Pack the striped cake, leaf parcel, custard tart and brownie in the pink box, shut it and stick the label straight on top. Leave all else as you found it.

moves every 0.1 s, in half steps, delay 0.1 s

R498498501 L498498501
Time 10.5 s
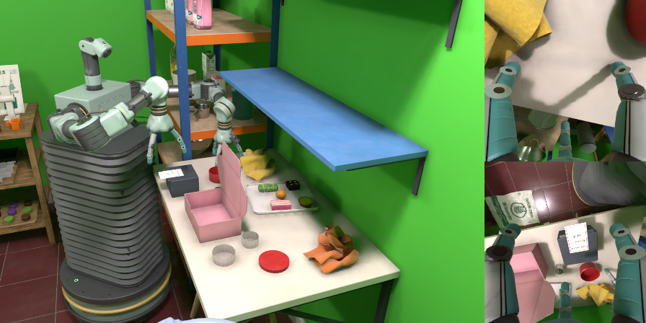C526 R426660603500600500538500593142t500418647i571541647m429541647e383621551 L481703678500600500462500407142t500582647i571459647m429459647e459643745

E510500
E534501
E569503
E603505
E627506
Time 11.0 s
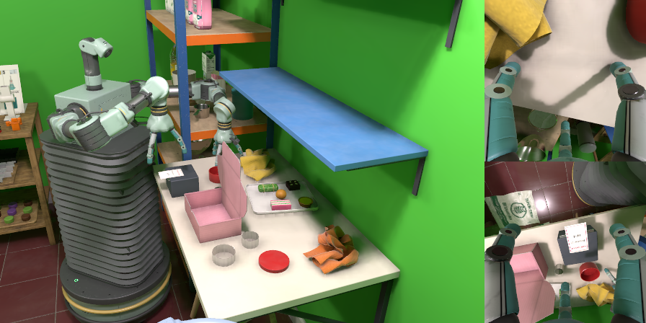C526 R426660603500600500538500593142t500418647i571541647m429541647e383621551 L481703678500600500462500407142t500582647i571459647m429459647e459643745

E634506
E623505
E595504
hold
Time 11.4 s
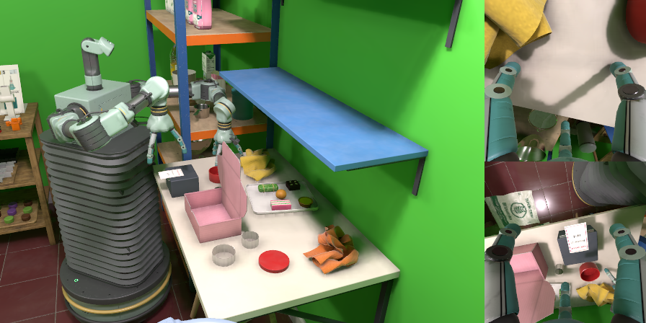C526 R426660603500600500538500593142t500418647i571541647m429541647e383621551 L481703678500600500462500407142t500582647i571459647m429459647e459643745

hold
hold
hold
hold
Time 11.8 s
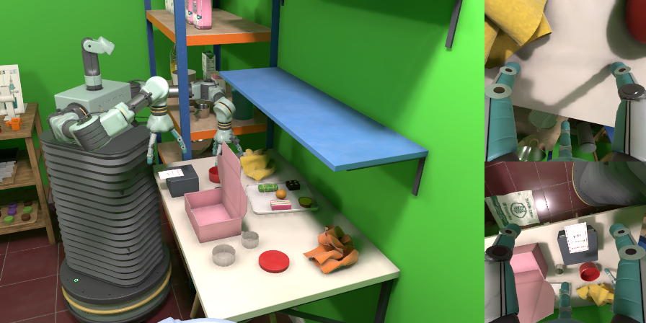C526 R426660603500600500538500593142t500418647i571541647m429541647e383621551 L481703678500600500462500407142t500582647i571459647m429459647e459643745

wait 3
Re502502501 Le501480494
Le501464494
Le501446489
Le500448487
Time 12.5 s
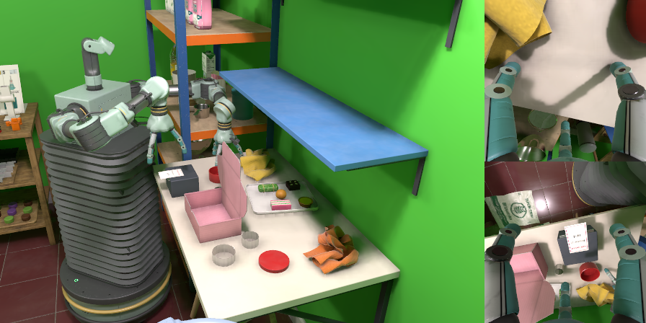C526 R426660603500600500538500593142t500418647i571541647m429541647e383621551 L481703678500600500462500407142t500582647i571459647m429459647e459640745

Le498450490
Le498450486
hold
hold
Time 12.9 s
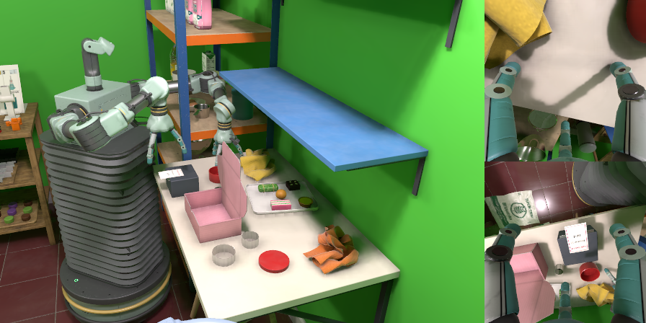C526 R426660603500600500538500593142t500418647i571541647m429541647e383621551 L481703678500600500463500407142t500582647i571459647m429459647e458631744

Le500494496
hold
hold
hold
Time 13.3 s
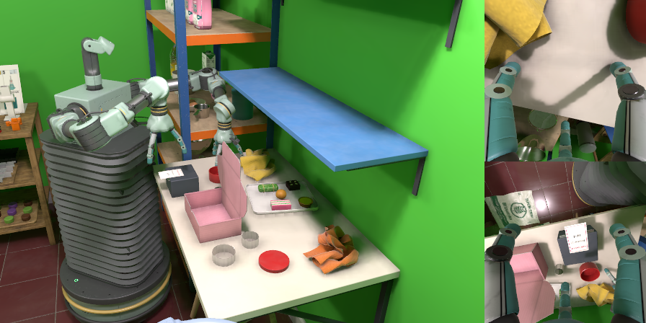C526 R426660603500600500538500593142t500418647i571541647m429541647e383621551 L481703678500600500463500407142t500582647i571459647m429459647e458628743

L498492499
L496486498t500496500i496502500m504502500
L498474495497496496500t500488500i489506500m511506500
L497464492494492495500t500488500i490506500m510506500
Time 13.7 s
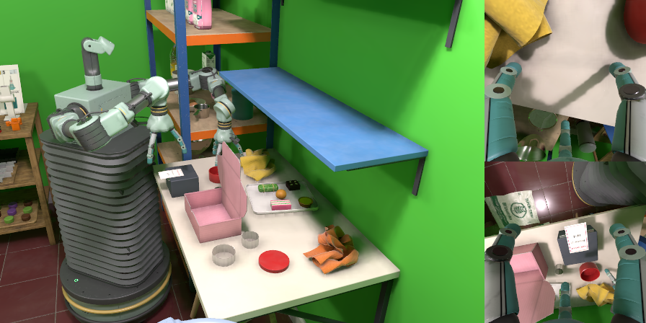C526 R426660603500600500538500593142t500418647i571541647m429541647e383621551 L481702678500600500462500407142t500579647i568461647m432461647e458628743

L500452491489486490500t500491500i491505500m509506500
L501448489485480486500t500494500i491506500m509506500
L504448491479474483500t500495500i490506500m510505500
L506456492474470480500t500495500i491505500m510505500
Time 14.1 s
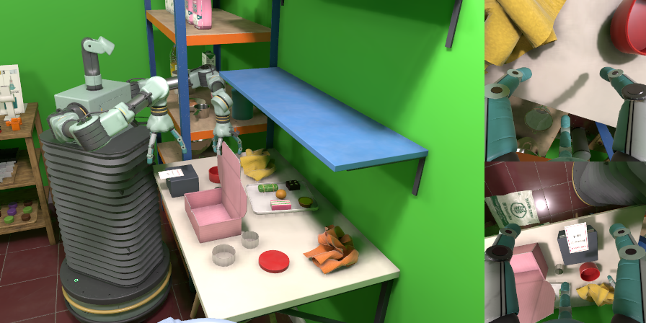C526 R426660603500600500538500593142t500418647i571541647m429541647e383621551 L481695676506600494471496405112t500566647i555468647m445469647e457625746

L509464495472468480500t500493500i490505500m510505500
L508470497471468481500t500492500i490505500m510506500
L507474499470468483500t500492500i490506500m510506500
L509476500469468482500t500492500i490506500m510506500
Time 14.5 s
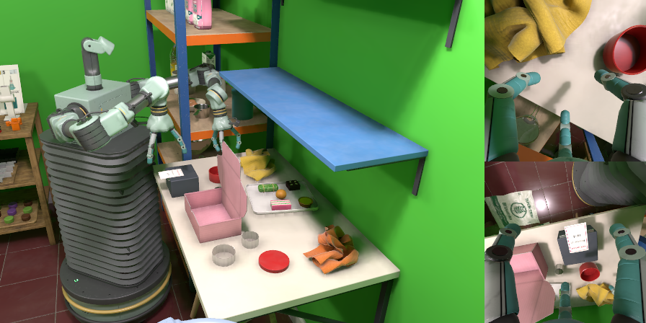C526 R426660603500600500538500593142t500418647i571541647m429541647e383621551 L483689675520596480488482402088t500557647i543475647m457475647e455626754

L509478500469468482500t500492500i491505500m505503500
L511476501468468484500t500492500i496503500m505503500
L512472504468470484500t500489500i497502500
L511468505467470486500t500499499i498501499m502501499
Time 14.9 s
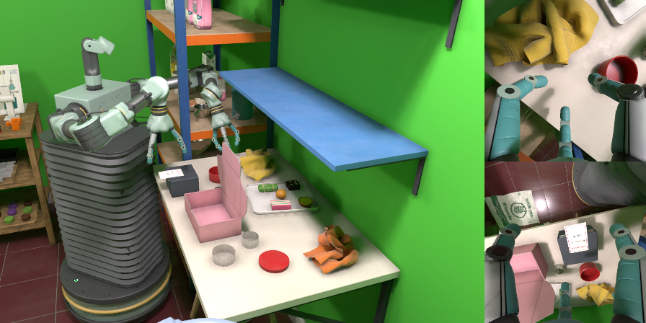C526 R426660603500600500538500593142t500418647i571541647m429541647e383621551 L486685674534588468503465407069t500547647i534480647m465480647e452629761

L511462510467470486500t500493498i489506497m511506497
L513458515467468486500t500496500i499500500m501501500
L514448522469468487500
L513440529473470487500t500498501
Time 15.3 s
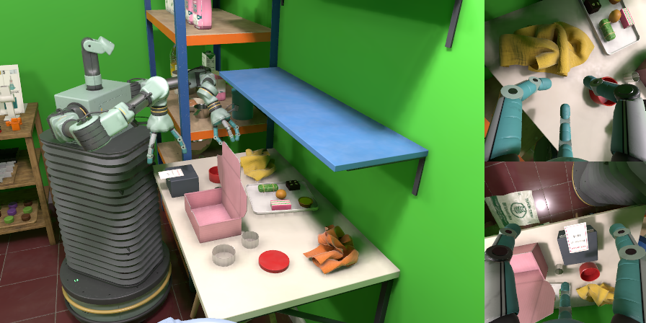C526 R426660603500600500538500593142t500418647i571541647m429541647e383621551 L489679676548578459516446417056t500540646i530483646m470483646e449633769

L512432535478470489500t500498500
L510428538483472489500
L508426542488474492500i501500500
L507428544493478492500e480474522
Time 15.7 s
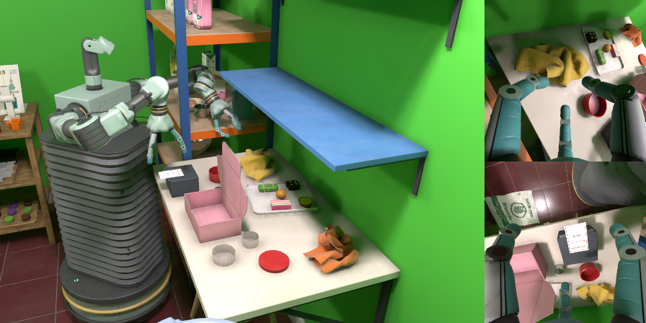C526 R426660603500600500538500593142t500418647i571541647m429541647e383621551 L492667682560569459526435429059t500538647i532481647m468481647e445633775

L505436540496482494500e483472516
L503446535500484496500
L500460522
L500474513501492498500
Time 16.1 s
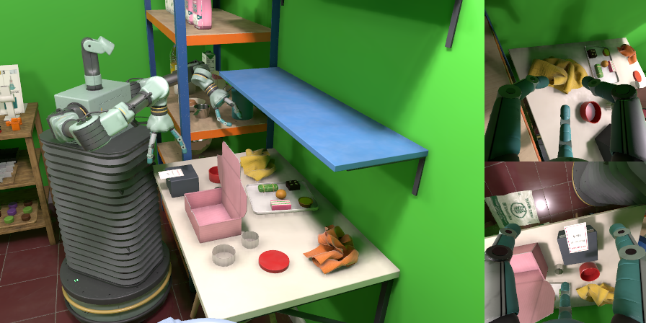C526 R426660603500600500538500593142t500418647i571541647m429541647e383621551 L493658688566566463530432433060t500538647i533481647m468481647e442628779

L499486506
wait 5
L496496498
L495494497
hold
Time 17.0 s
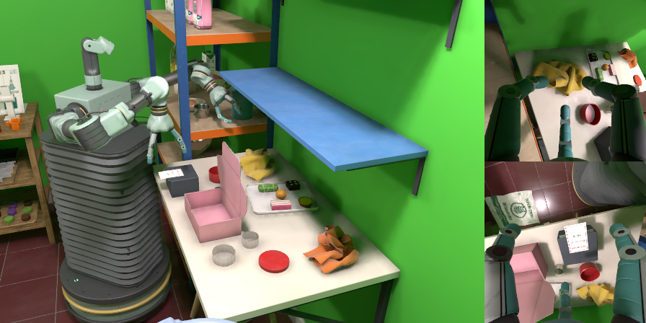C526 R426660603500600500538500593142t500418647i571541647m429541647e383621551 L493655690567565466532432434060t500538647i533481647m468481647e441627779

hold
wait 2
L497496501
L499496502 B499499500
L502496505 B499498499
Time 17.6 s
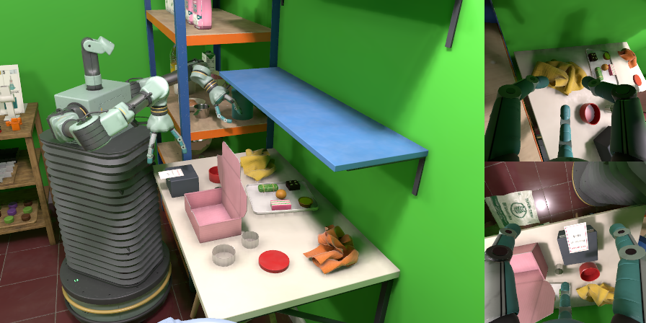C526 R426660603500600500538500593142t500418647i571541647m429541647e383621551 L493655690567565466532432434060t500538647i533481647m468481647e441627779

L504496506 B498497498
L506496510 B497496498
R496498498 L509498513 B496495498
L510496516500498500500 B495494497
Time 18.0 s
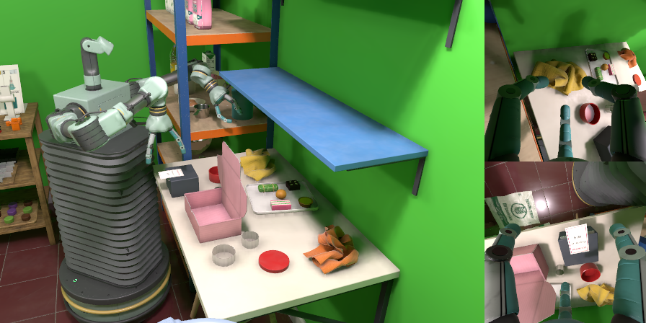C526 R425660602500600500538500593142t500418647i571541647m429541647e381621550 L493655690567566465532432434060t500538647i533481647m468481647e440627778

L514496518 B494493496
L517498519 B494492496
L518498522500498500500 B493491496
L519498525 B493490496
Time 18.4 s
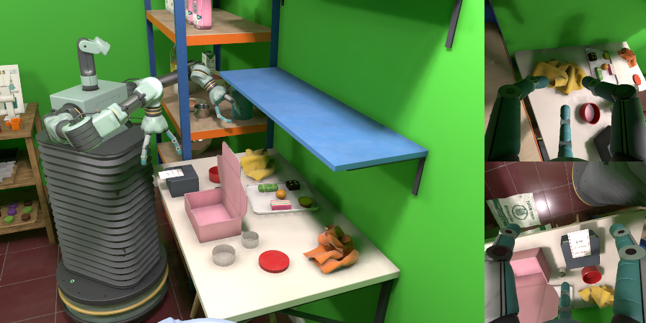C526 R421660599500600500539500592142t500418647i571541647m429541647e377621548 L493654690567566465532432434060t500538647i533481647m468481647e437628778

L522496528500496500500 B492489495
L523494531 B492488495
L525498532 B491488494
L526498534500498500500 B490487494
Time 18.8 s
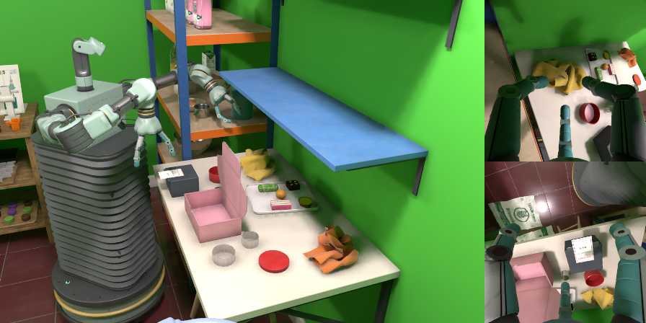C526 R416660596500600500540500592142t500418647i571541647m429541647e371621545 L493655690567566465532432434060t500538647i533481647m468481647e432629776

L528496535501496498500 B490487493
L529496537 B490486493
L530496535501496498500 B490486493
L531498538 B489486494
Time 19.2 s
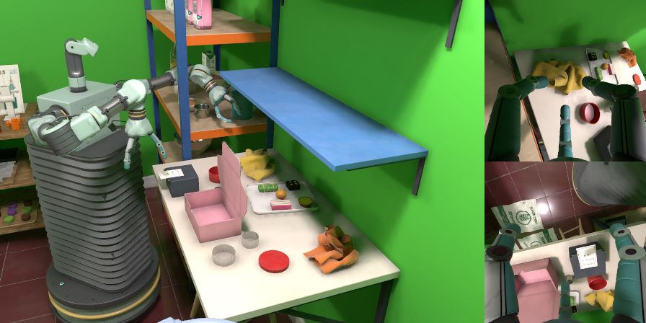C526 R408660591500600500542500591142t500418647i571541647m429541647e363621541 L493654690567566465532432434060t500538647i533481647m468481647e426631773

L532496538500496500500 B489486493
L531496539 B489485493
L533496540500496500500 B489485493
L533496540 B488485493
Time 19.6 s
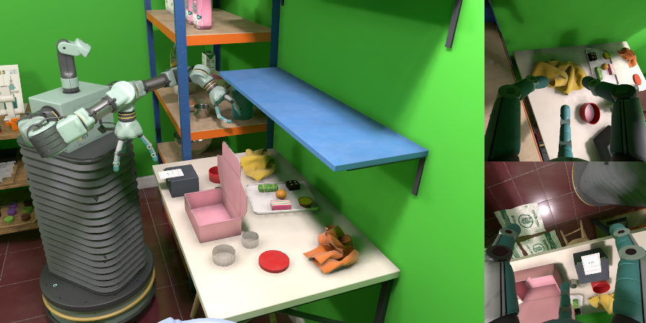C526 R401660586500600500543500590142t500418647i571541647m429541647e354621537 L493655690567566465532432434060t500538647i533481647m468481647e420632770

L532496539500496500500 B489485493
L531496541 B489485493
L530496538500496500500 B489486493
L532498538 B489486493
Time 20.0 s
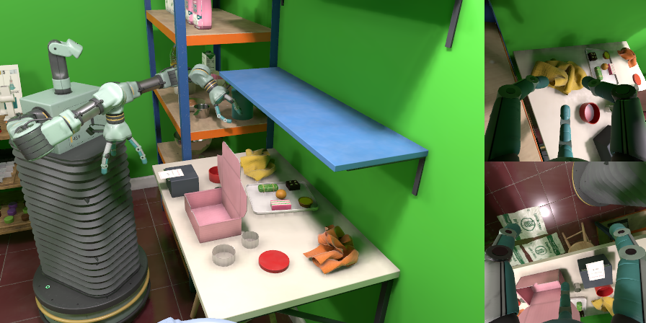C526 R393660582500600500545500589142t500418647i571541647m429541647e345621533 L493655690567566465532432434060t500538647i533481647m468481647e414633766

L529496537501496498500 B490487494
L529496537e497498503 B490487494
L528496532500496500500e501494498 B491488494
L526496533 B491488494
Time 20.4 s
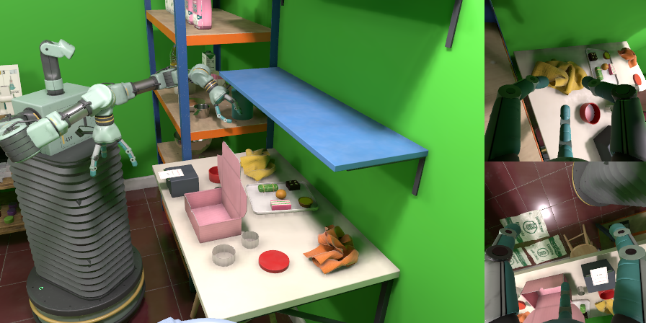C526 R385660577500600500547500588142t500418647i571541647m429541647e336621530 L493655690567566465532432434060t500538647i533481647m468481647e409634763

L523496530500496500500 B492489495
L522498527 B492489495
L520496526 B493490495
L519496524 B493491496
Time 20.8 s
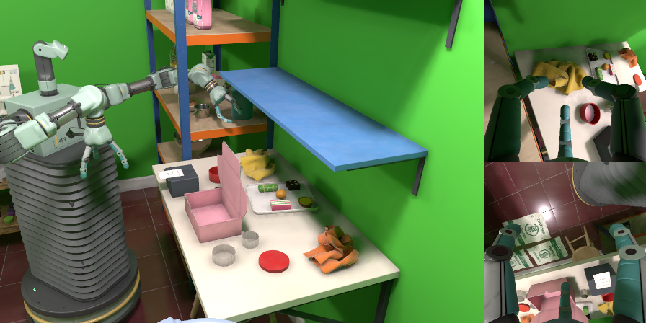C526 R378660573500600500548500588142t500418647i571541647m429541647e329621527 L493655690567566466532432434060t500538647i533481647m468481647e405633759

L516496521500498500500 B494492496
L514496520 B495493497
L511496517 B495494497
L511496512501498498500 B496495498
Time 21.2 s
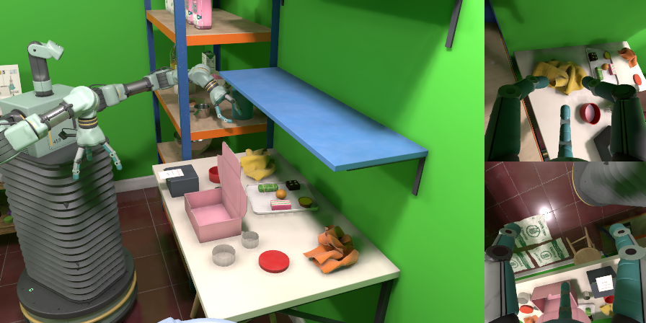C526 R374660570500600500549500587142t500418647i571541647m429541647e324621525 L493655690567566465532432434060t500538647i533481647m468481647e403633756

L507496511 B497496498
L504496508 B498497499
L503498505
hold
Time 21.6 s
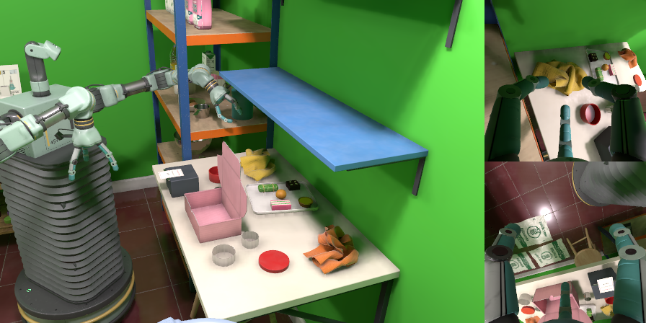C526 R371660569500600500549500587142t500418647i571541647m429541647e321621524 L494655691567566466532432434060t500538647i533481647m468481647e401633754

hold
hold
hold
hold
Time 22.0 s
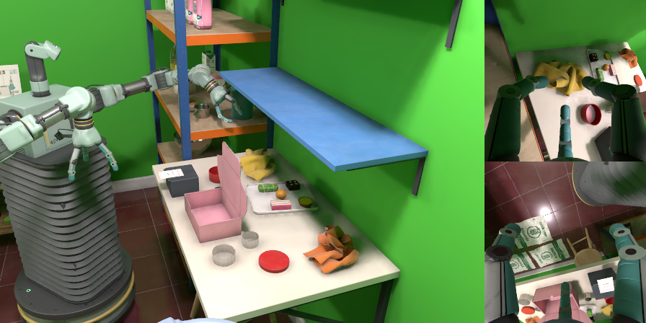C526 R371660569500600500549500587142t500418647i571541647m429541647e321621524 L494655691567566466532432434060t500538647i533481647m468481647e401634754

Rt500504500i497498500m503498500 L493494502
Rt500512500i490494500m510494500 L487494506497498501500
Ri490494500m510494500 L474488514495496503500
Rt500509499i491495499m509495499 L458484524491494503500
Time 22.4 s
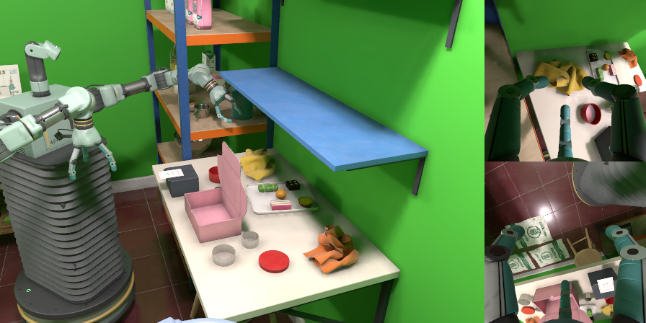C526 R371660569500600500549500587131t500427647i563537647m436537647e321621524 L493655692567566466533432434060t500538647i533481647m468481647e401634755

Rt500506500i491495500m509495500 L434474539486492504500
Rt500505500i490495500m510495500 L415470552479488506500
Rt500506500i490494500m510494500 L395464562476486509500
Rt500507500i490494500m510494500 L385464567473484510500
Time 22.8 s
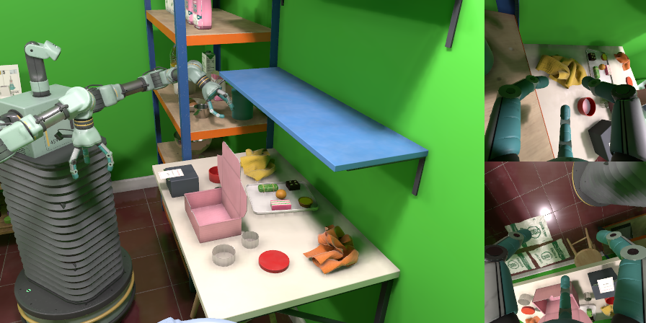C526 R371660569500600500549500587107t500435647i552530647m448530647e321621524 L482651699567564464538428443060t500538647i533481647m468481647e394635762

Rt500508500i490494500m510494500 L376462568473482512500
Rt500508500i490494500m510494500 L374464567474482514500
Rt500508500i490494500m510494500 L369464561474482514500
Rt500508500i491495500m509495500 L368466559476482515500e420538538
